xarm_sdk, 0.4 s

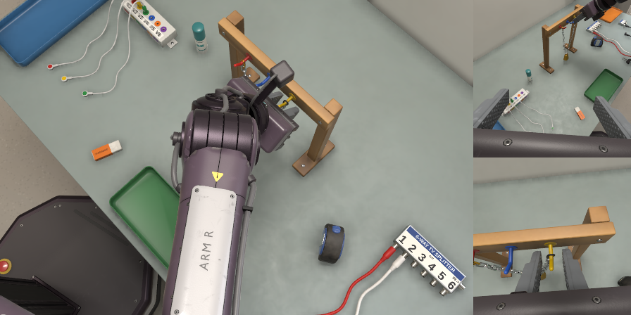R 516 -407 257, 61 -16 -78, -26 -97 -1, 26. L 402 68 443, 35 -69 -63, -91 -42 -5, 110. Camera 232 -523 1005, 22 17 -96, 52 -85 -3
right.set_servo_cartesian([516.5, -407.4, 257.3, -179.5, -39.1, -15.2])
right.set_gripper_position(200)
left.set_servo_cartesian([401.7, 68.3, 442.8, -175.3, -50.7, -69.1])
left.set_gripper_position(850)

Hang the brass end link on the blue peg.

right.set_servo_cartesian([506.5, -404.6, 270.5, -179.5, -39.1, -15.2])
left.set_servo_cartesian([401.7, 68.1, 442.9, -175.2, -50.8, -69.1])
